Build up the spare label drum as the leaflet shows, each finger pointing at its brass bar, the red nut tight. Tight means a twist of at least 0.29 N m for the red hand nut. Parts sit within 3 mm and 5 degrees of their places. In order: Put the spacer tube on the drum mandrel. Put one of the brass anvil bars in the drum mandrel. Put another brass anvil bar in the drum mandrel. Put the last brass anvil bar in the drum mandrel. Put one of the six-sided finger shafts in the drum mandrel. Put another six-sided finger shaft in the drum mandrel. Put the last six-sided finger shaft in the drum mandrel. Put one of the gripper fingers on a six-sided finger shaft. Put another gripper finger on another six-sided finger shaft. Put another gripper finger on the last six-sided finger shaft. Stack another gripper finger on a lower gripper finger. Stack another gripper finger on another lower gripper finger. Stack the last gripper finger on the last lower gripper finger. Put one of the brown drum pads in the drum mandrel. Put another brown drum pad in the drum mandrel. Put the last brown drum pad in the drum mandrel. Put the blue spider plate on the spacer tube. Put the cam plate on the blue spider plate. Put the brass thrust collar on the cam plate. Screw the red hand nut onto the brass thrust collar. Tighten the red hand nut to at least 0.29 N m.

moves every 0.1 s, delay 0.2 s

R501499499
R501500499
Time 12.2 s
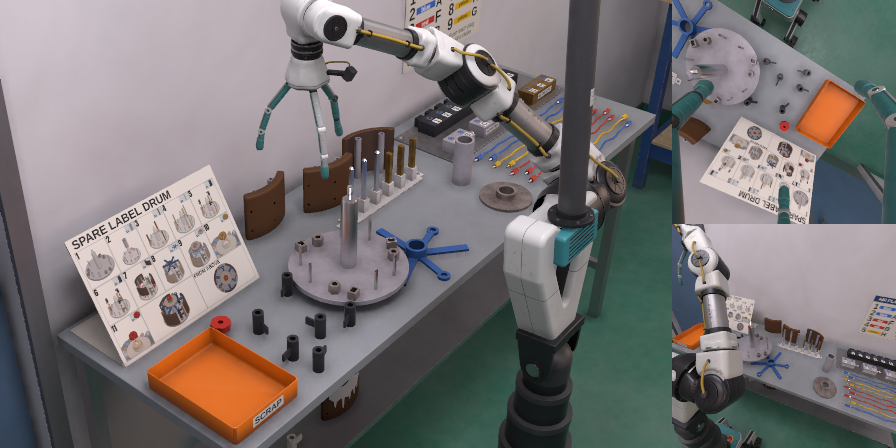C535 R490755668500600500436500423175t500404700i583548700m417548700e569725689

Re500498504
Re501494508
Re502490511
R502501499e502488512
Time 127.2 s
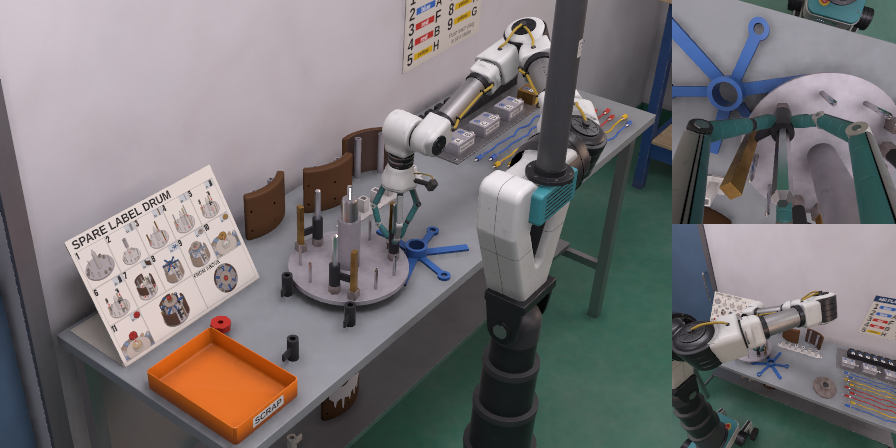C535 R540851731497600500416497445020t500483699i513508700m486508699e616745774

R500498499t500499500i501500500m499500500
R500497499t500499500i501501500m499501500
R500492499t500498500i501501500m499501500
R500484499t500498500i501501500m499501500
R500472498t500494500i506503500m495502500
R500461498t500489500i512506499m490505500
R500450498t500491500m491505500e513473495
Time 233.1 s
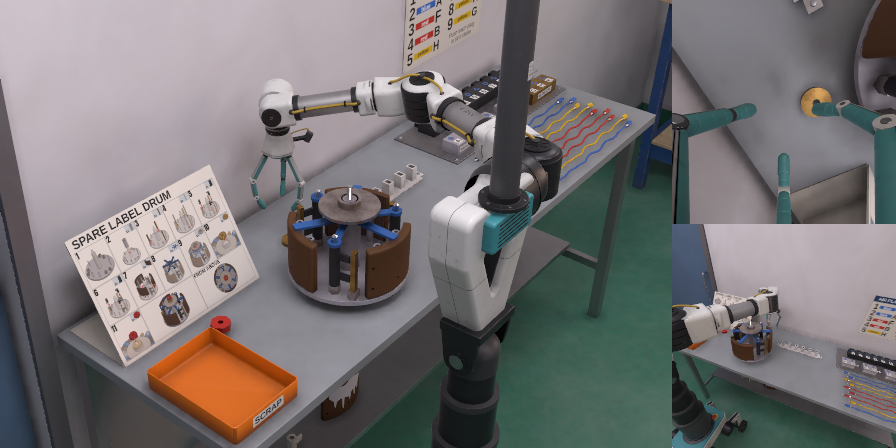C535 R470854774500600500495500400073t500457699i538522699m463521700e555764742

R516497476500461500500
R515501479500468500500e518498508
R511511485500479499500
R507522491499488499500
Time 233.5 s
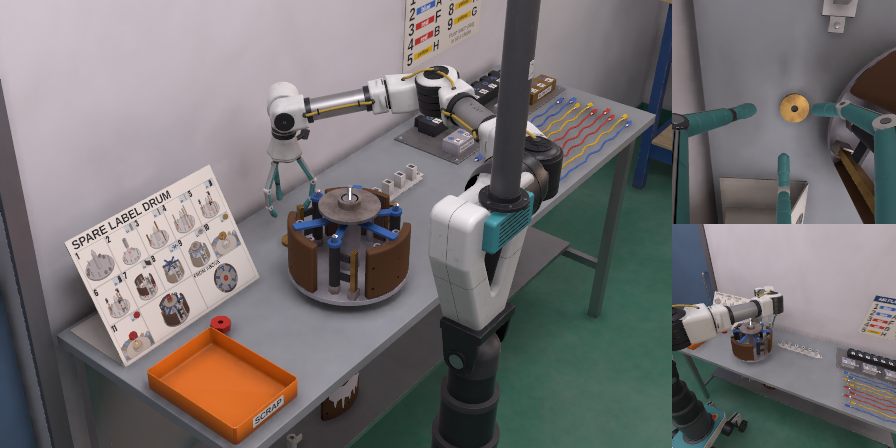C535 R475852765500600500548500412074t500457699i538522699m463521700e564762746

R503533496
R501540498
R501536498
R500527499
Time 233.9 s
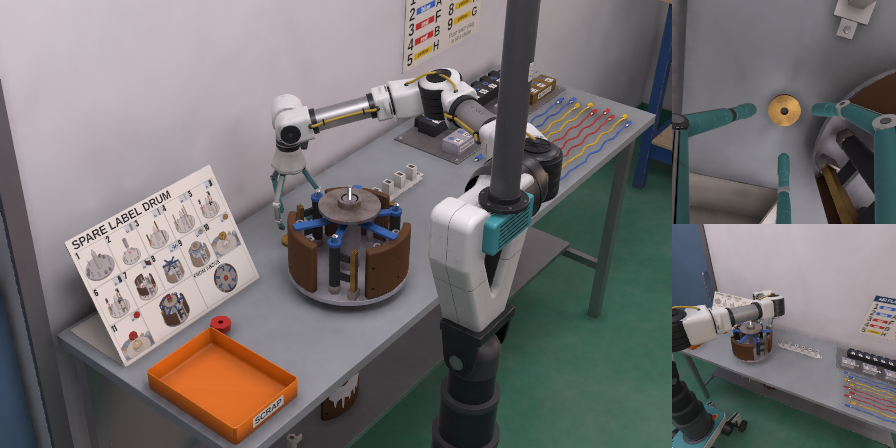C535 R477862763501600499557499418074t500457699i538522699m463521700e564766746

R500514499
hold
R500500498
hold
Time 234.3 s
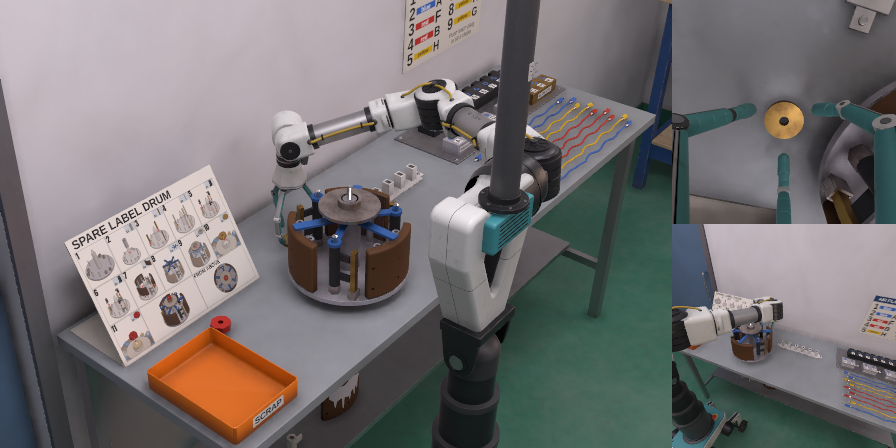C535 R477870763501600499557499418074t500457699i538522699m463521700e563770745

hold
R501503499t500503500i498499500m503499500
R501508499t500505500i496497500m505498500e499503498
R501511498e498504497
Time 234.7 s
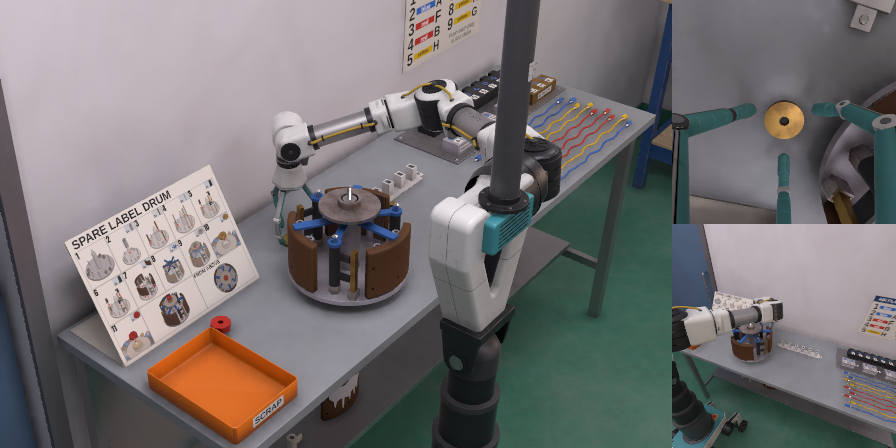C535 R477870763501600499557499418073t500457699i538522699m463521700e563770745

R501511498t500505500i496498500m505497500
R501507498t500505500i496498500m504497500
Rt500505500i496498500m505497500
Rt500505500i496498500m505497500
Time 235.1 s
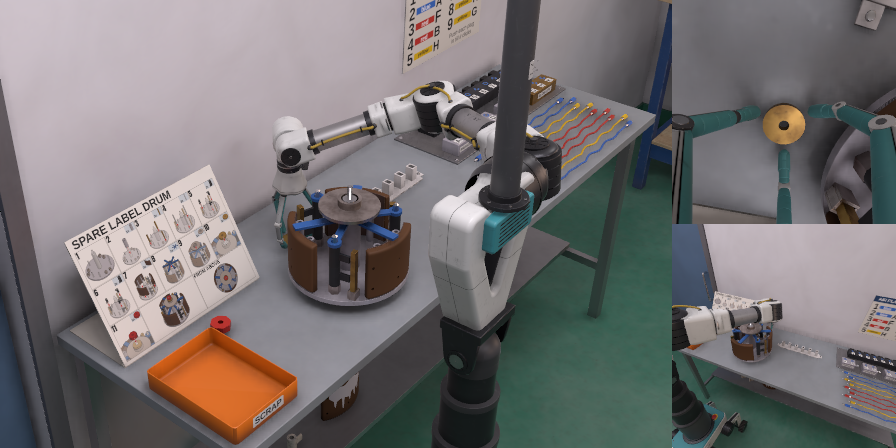C535 R477874763501600499557499418060t500464699i532519700m469518700e563772745

Rt500505500i496498500m505497500
Rt500505500i496497500m505497500
Rt500499500i496497500m505497500
Ri496497500m501500500
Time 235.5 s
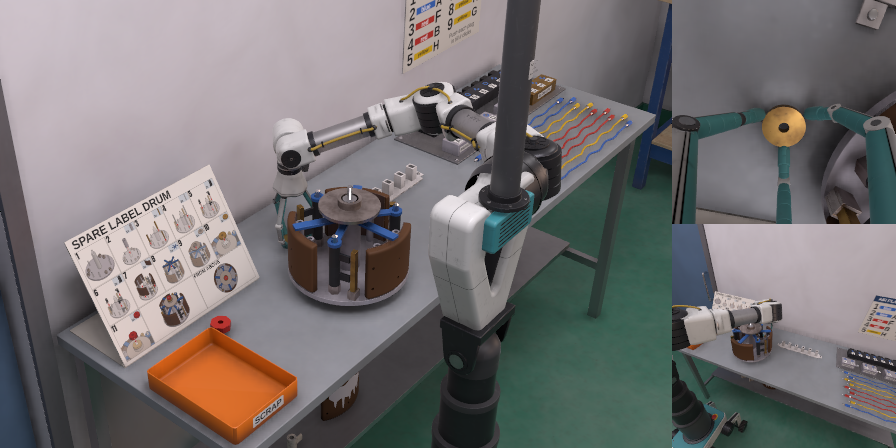C535 R477874763501600499557499418049t500469699i528516700m474515700e563772745

Rt500502500i498499500m503499499
R500499499t500509498i490495497m510494496
Rt500516497i483491495m519489494
Rt500518495i478488492m523487492
R500497498i478488493
R500490498t500516496
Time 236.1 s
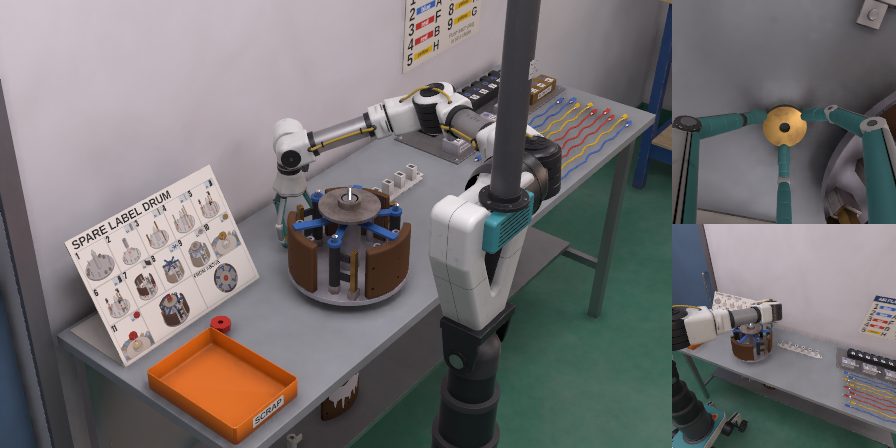C535 R477875763501600499557499418044t500471699i526514699m476514699e563772745

R500479498
R500462499
R501448498
R501435499e509468505
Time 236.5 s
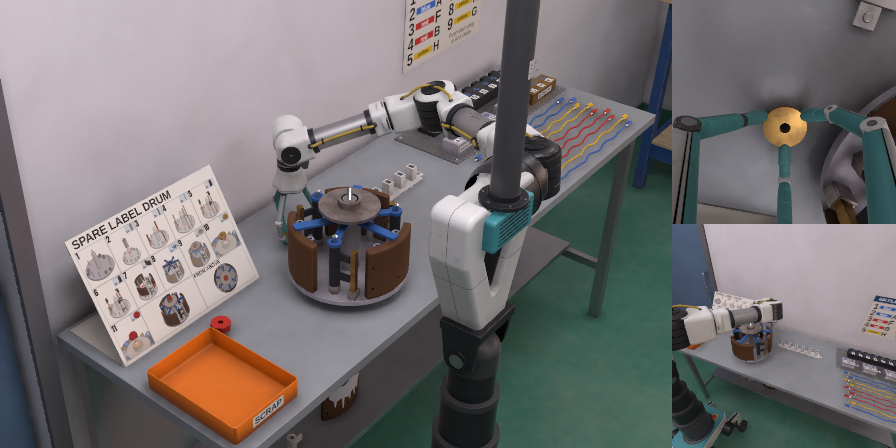C535 R477871763501600499557499418044t500472699i525514699m476514699e563771745

R502427498500500500500e509466505
R504423494e512464504
R510424487i478490493e516466505
R518427479e523465504
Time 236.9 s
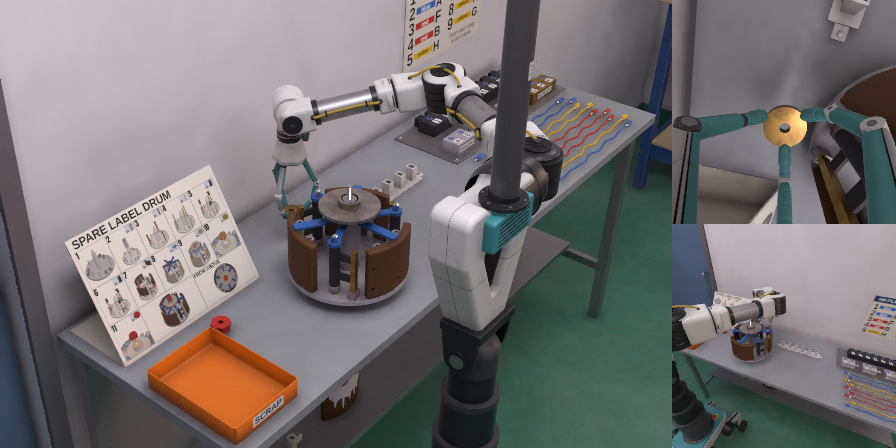C535 R478846762500600500557500418044t500472699i525514699m476515699e568758747

R526432471
R533440464
R538444460
R542451455e539478504
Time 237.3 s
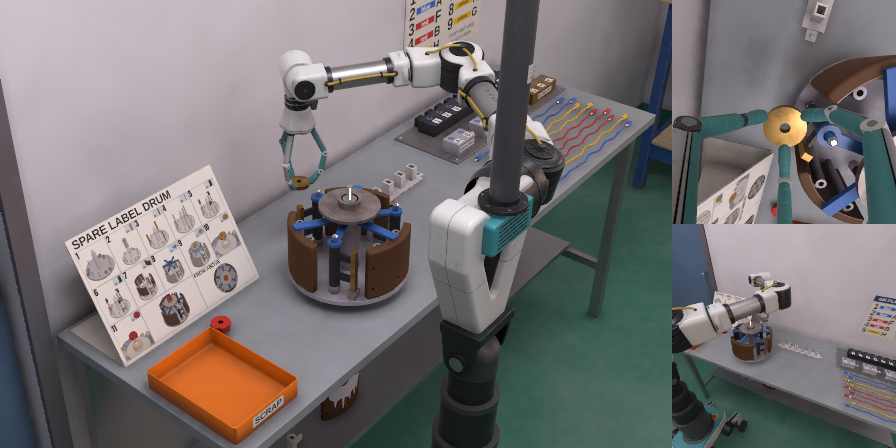C535 R484825756500600500557500418044t500472699i525514699m476514699e574749749

R544456452
R545463449
R545472450
R540485456e531493500
